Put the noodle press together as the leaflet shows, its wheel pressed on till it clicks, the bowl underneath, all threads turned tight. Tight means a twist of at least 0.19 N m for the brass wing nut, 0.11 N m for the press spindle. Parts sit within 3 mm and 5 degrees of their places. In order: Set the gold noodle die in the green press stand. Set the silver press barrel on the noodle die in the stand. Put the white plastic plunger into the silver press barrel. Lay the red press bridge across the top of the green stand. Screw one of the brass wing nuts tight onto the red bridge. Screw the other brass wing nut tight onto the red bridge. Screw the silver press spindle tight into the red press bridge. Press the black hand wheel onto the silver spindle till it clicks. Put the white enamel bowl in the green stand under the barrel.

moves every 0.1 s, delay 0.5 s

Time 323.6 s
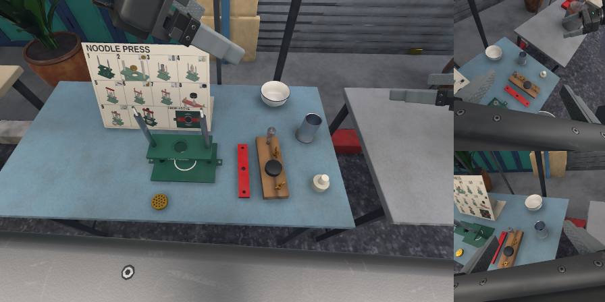C559 R593572335459559570589507546110e662551246 L498540324568564535546499411110e391503312

hold
B498500504
B492500515
B484500530
R498499498 L498499497 B476499545
R497498498 B470498558
L497499498 B464498568
B461497572
R500500500 B459497576
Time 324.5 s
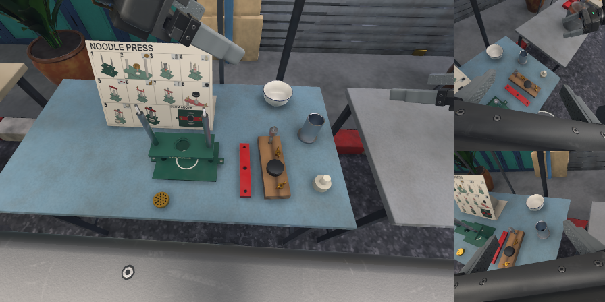C559 R593572335459559569589508546110e662551244 L498540323568565535546498411110e392503313

B459497577
B461497571
B465498565
R501500500 L501500500 B470498555
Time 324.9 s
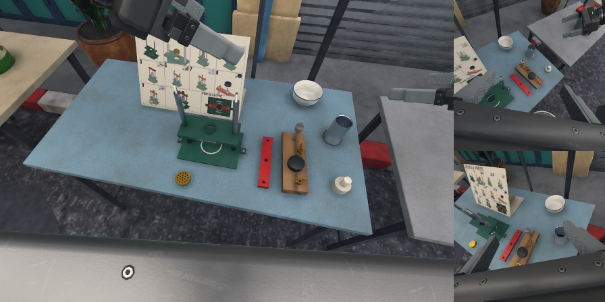C559 R593572336459559570589507546110e662551246 L498540324568564535546498411110e391503311

R502501501 B476499544
B484499529
R502501500 B493500514
R502501501 L502501502
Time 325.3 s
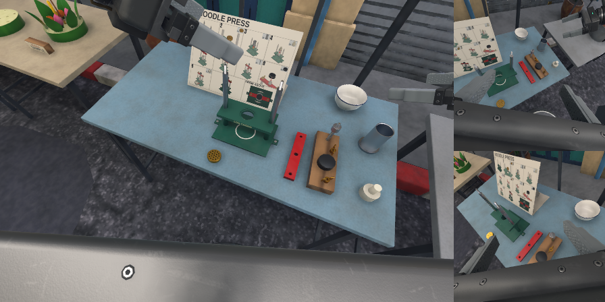C559 R593572336459559570589507546110e662552248 L498540324568564535546499411110e391503312

R502501501
hold
hold
L499499498
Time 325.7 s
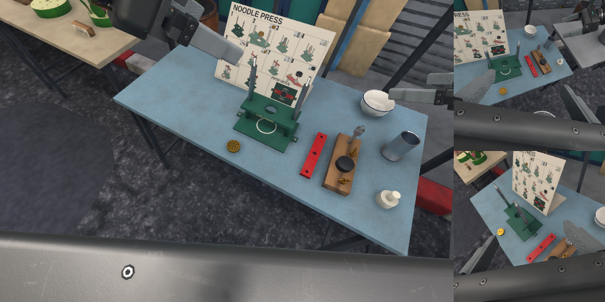C559 R593572336459559570589507546110e662552247 L498540324568564535547499411110e392503313

hold
hold
hold
R499501501
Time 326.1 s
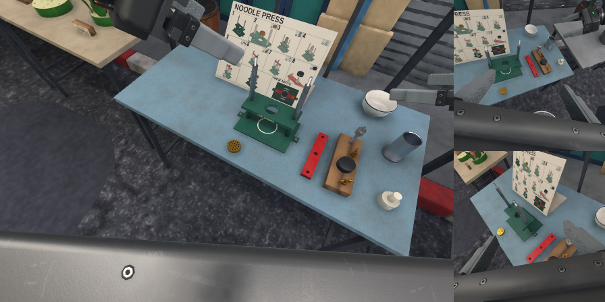C559 R593572335459559570589508546110e662551245 L498540324568564535547498411110e391503311

R497503502499500502500
R493507505498500504500
R488512509496500507500e498512514
R482517514495500509500e496518522
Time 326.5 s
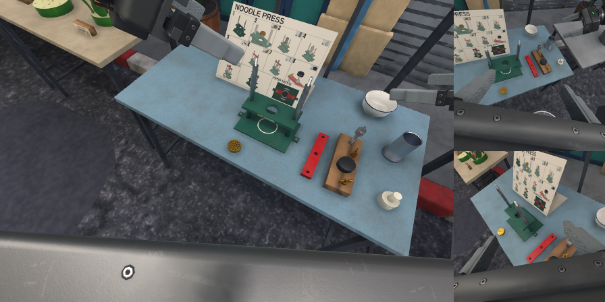C559 R593572335459559570589507546110e662551246 L498540324568564535547499411110e391503312

R476521517493500511500e494521528
R468526519492500512500e491524534
R461531520490500512500e487525541
R452535521488499512500e483526547
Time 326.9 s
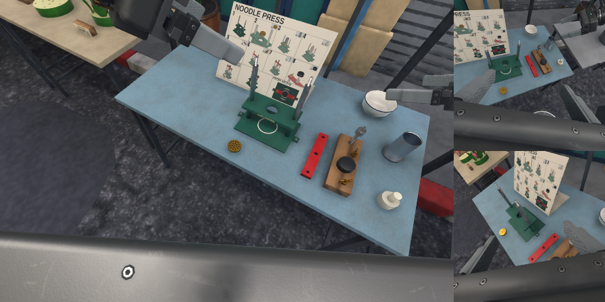C559 R592574337457559569588511546110e662552247 L498540324568564535547499411110e391503312

R445538520487498511500e478527551
R437541518486497510500e471524556
R431544514485496507500e466519559
R426545509485496504500e460513562
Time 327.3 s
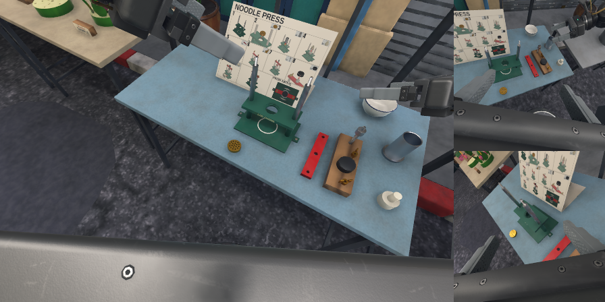C559 R579584344448559562585530543110e658562261 L498540324568564535547499411110e391503312

R424547504485495500500e455508563
R425548499486495497500e450503561
R430548495488494493500e445498558
R437549491491494489500e443491554
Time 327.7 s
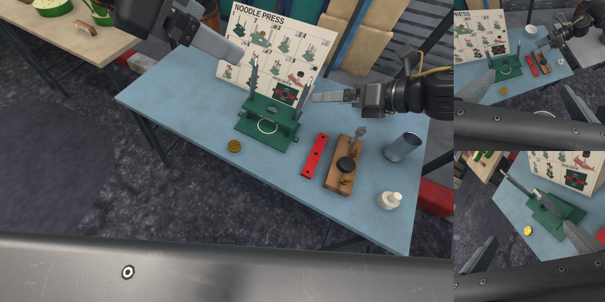C559 R560597350439561551579547539110e651570276 L498540324568564535547499412110e391503312

R446549489493495486500e440486550
R457547489496496484500e440481544
R467545492499496483500e440478538
R478540496502496483500e441476531
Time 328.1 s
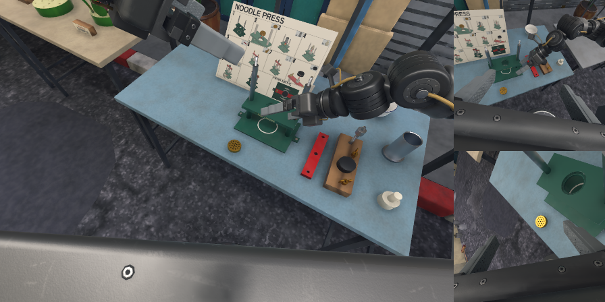C559 R532615351436569534577554535110e634573299 L498540324568564535547499412110e391503311

R487536500504497482500e445478525
R494530505505498483500e449477520
R500524508507498485500e453479514
R503519511507498486500e460481511
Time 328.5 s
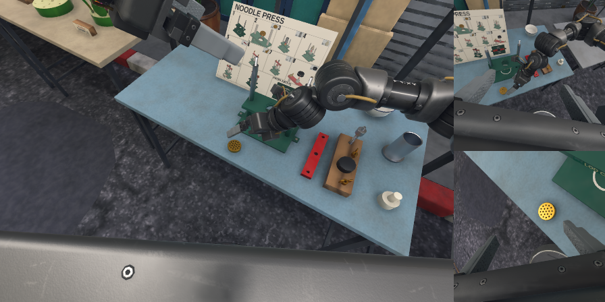C559 R511635346450584524584540537110e606567321 L498540324568564535547499412110e391503312

R505513511507498488500e465484507
R505508512506499491500e473486505
R505505510506499493500e480490503
R503502507504500496500e488493502
